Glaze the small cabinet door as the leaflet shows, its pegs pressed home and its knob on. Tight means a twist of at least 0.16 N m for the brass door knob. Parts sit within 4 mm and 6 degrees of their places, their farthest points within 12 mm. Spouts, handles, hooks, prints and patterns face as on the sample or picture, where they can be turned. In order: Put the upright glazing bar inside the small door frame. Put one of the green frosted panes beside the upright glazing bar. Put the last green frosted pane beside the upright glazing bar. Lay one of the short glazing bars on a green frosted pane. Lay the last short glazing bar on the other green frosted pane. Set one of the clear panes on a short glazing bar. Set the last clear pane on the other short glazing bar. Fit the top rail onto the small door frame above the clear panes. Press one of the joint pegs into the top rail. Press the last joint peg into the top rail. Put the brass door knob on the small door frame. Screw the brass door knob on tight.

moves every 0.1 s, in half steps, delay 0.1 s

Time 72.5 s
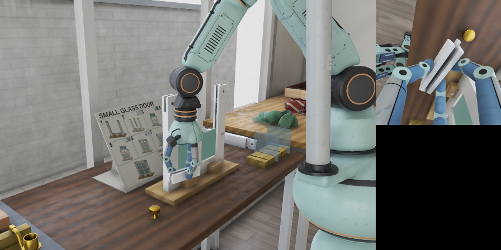C516 R504594469500600500437501578029t500484650i519516647m481516647e558464481

R533430566500492498500
R533430568500492498500
R531428568502492500500
R531428568502490500500
R533430570500490498500
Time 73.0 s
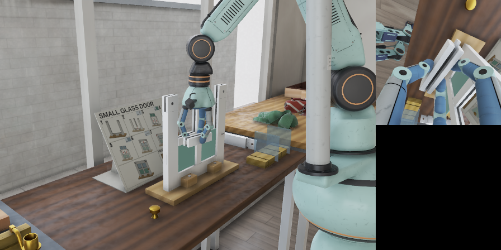C516 R512577485500600499432501573029t500484650i519516647m481516647e574456488

R529432572500492498500
R525434572502492500500
R519436576502492500500
R513438584502494498500
R503448590500494498500
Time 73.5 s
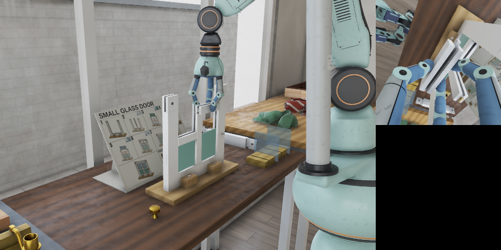C516 R520556508500600499426501567029t500484650i519516647m481516647e593450491

R493458592500494498500
R489470594502496498500
R487484592502496498500
R493504570502496498500
R502522546
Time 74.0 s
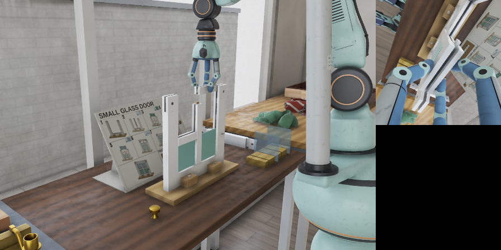C516 R519550531502600498423502563029t500484650i519516647m481516647e588452496

R508530526502498500500
R508528516
R506518506
hold
hold
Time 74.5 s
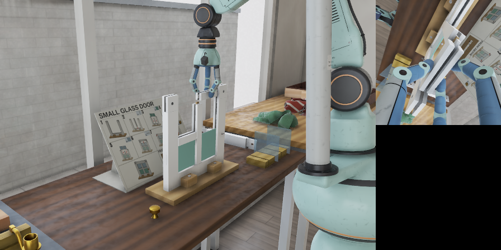C516 R520556535502600499422502563029t500484650i519516647m481516647e586453498

hold
R498500502500502500500
R498500502500506500500
R502502506
R508506510
R510508512
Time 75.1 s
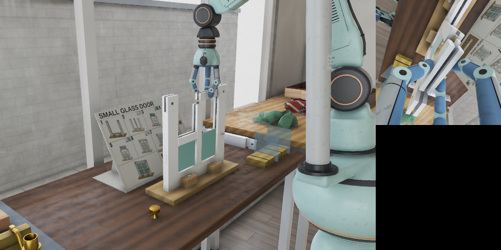C516 R520556536502600499424502565029t500484650i519516647m481516647e586453499

R510506512
R506508508
R502512502
R500514500
R500514498
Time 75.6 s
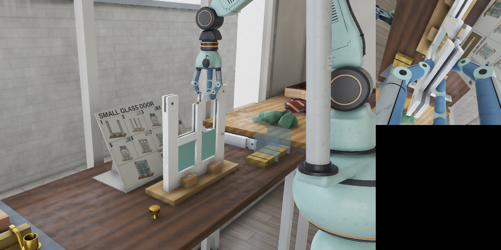C516 R522559538502600499424502565029t500484650i519516647m481516647e586453500

R500514498
R498514500
hold
R500502500
hold
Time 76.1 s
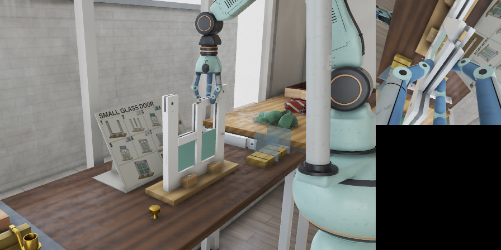C516 R522562538502600499424502565029t500484650i519516647m481516647e584454500

hold
R500520500
R500542500
R500560500500498500500
R500574498
R502578498
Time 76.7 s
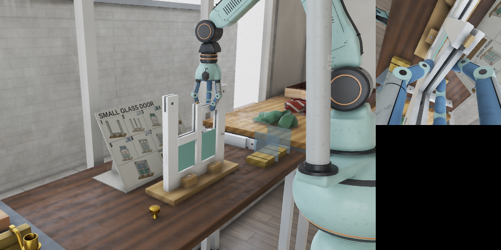C516 R522572538502600499423502564029t500484650i519516647m481516647e579457504

R502572500
R500552500
R500534500
R500522500
R500516500
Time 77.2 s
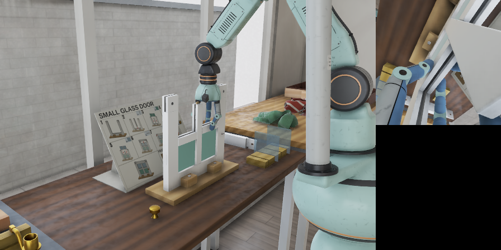C516 R522587538502600499423502564028t500484650i519516647m481516647e572461508

R500510500
hold
hold
Rt500505499i499497500m501497500
Rt500501500i500500501m500500501
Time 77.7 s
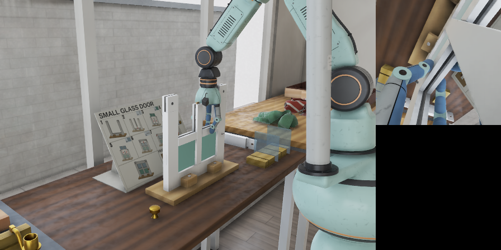C516 R522589538502600499423502564029t500483650i519516647m481516647e572462509

Rt500498500i502501500m498501500
Rt500497499i504501500m496501500
Rt500487497i510503499m490503499
Rt500480495i517505498m483505498
Rt500487497i513503499m487503499
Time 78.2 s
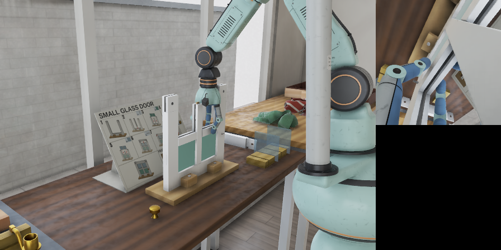C516 R522589538502600499423502564044t500474649i525519647m475519647e571462509

Rt500496499i504499500m496499500
Rt500502500i496496500m504496500
Ri494496500m506496500
Ri496497500m504497500
Rt500501500
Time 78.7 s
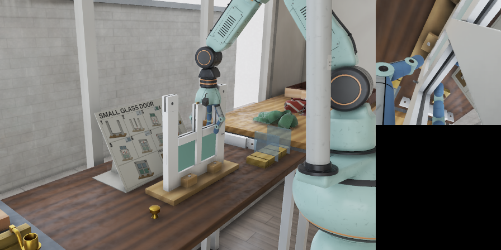C516 R522589538502600499423502564053t500466646i530518647m470518647e571462509

R498500502m502498500
Ri499498500
R496496502i499499500
R492492506
R492482508502500502500
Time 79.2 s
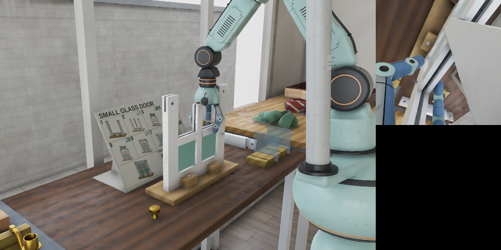C516 R521588538502600499423502564050t500467647i529516647m472516647e571462509

R496470504m499500500
R498450502
R498430500
R494414504500504500500
R488404512500508500500
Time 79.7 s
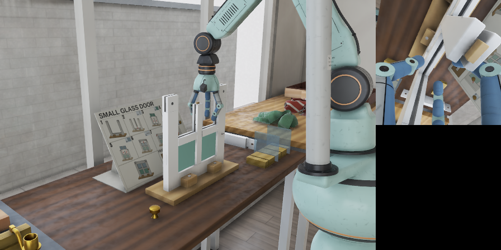C516 R520572540501600500424500565050t500467647i528516647m471516647e579457504

R482404522500516500500
R480406532502526498500
R490414536502534498500
R508426534502536498500
R528438532502536498500
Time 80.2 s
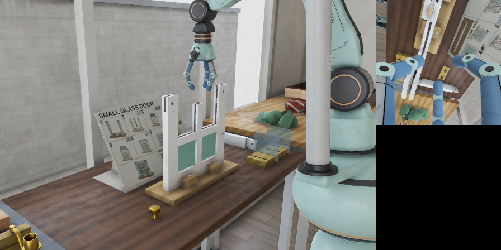C516 R517548548502600501442500582050t500467647i528516647m471516647e584454502

R546450532502538498500
R562464535502538498500
R572480537504536498500
R582498537504538500500
R586514533504538500500
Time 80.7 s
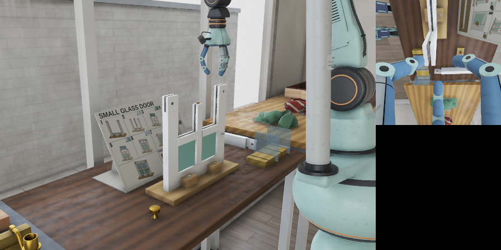C516 R532540556503600503471498596050t500467647i528516647m471516647e591452499

R586528531506536498500
R582542529506536498500
R576556527504538498500
R572566525504538498500
R566574523506536500500
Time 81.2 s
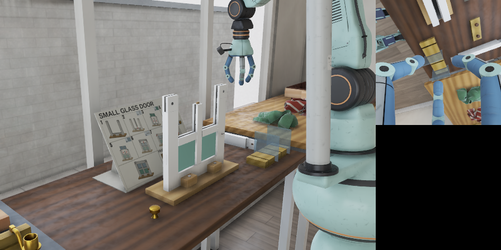C516 R557553565505600505510494599050t500467647i528516647m471516647e598450498

R562578521506536500500
R562582521504538500500
R562584521504538500500
R560586519506538500500
R558586515506536500500
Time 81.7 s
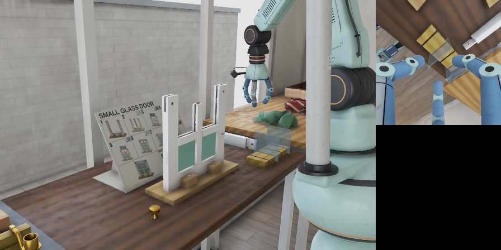C516 R572573570507600507541491591050t500467647i528516647m471516647e596452505

R554584514506534500500
R546582514506532500500
R532576510504522500500
R514562506
R504542504502502500500
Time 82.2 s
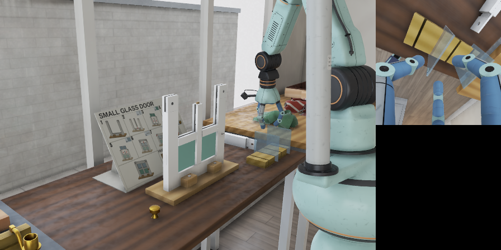C516 R584595573508599509563488576050t500467647i528516647m471516647e593459520

R502518502
hold
hold
hold
R500514502t500505500i495497500m505498500
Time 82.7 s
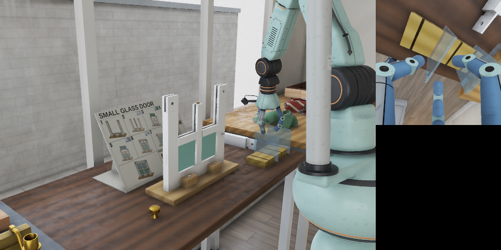C516 R584599573508599510564487576050t500467647i528516647m471516647e592462525

R502530502
R504538504t500505500i495497500m505497500
R504534502t500505500i495497500m505497500
R502520502t500503499i496498498m504497498
Rt500513495i484491492m516491492
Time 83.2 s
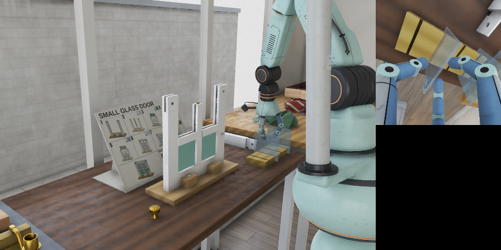C516 R585606574508599509564487576034t500475646i521512646m478513646e590466531

R500500500t500504499i494497498m506497498
Rt500510497i488493495m512493495
Rt500494503i508504504m493504504
hold
Rt500493503m491505504
